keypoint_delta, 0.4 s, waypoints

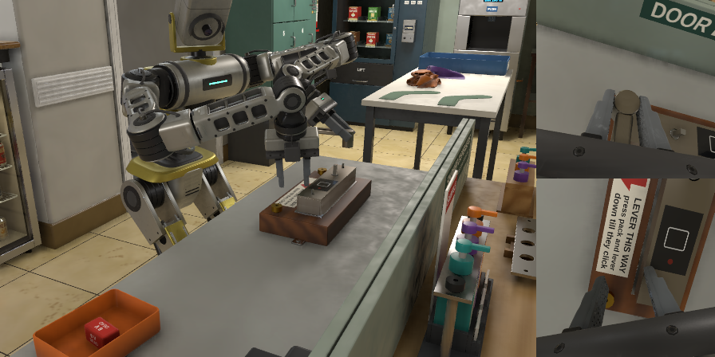R 57 385 1049, 7 96 26, 100 -7 -3, 44. L 201 330 1236, 73 61 -30, -39 0 -92, 27. Base. Camera 493, 0 34 94, 100 0 0

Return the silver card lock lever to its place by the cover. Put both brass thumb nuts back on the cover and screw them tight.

R475502501486505436486511456 L467506428503500513485500463 B499500500
